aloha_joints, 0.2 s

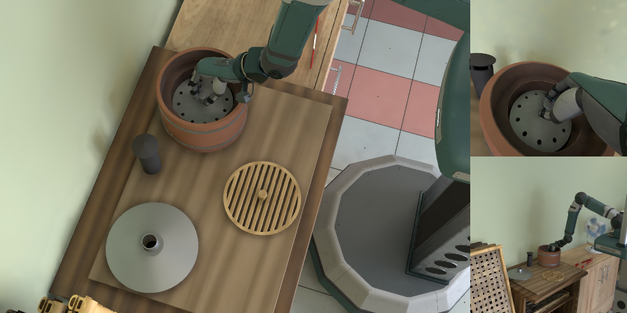R joints -3 62 110 -40 32, 619 61 101, 23 33 -92, 92 -37 9, 9, tips 15 34 124, 21 59 125, 4 58 125. Torso joints 854. Camera 370 659 1331, 10 -36 -93, -96 -28 0
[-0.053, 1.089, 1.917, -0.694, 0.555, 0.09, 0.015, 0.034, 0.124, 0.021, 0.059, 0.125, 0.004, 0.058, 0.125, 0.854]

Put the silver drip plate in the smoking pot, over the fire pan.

[-0.052, 1.088, 1.918, -0.692, 0.554, 0.07, 0.015, 0.033, 0.124, 0.021, 0.059, 0.126, 0.004, 0.057, 0.125, 0.854]
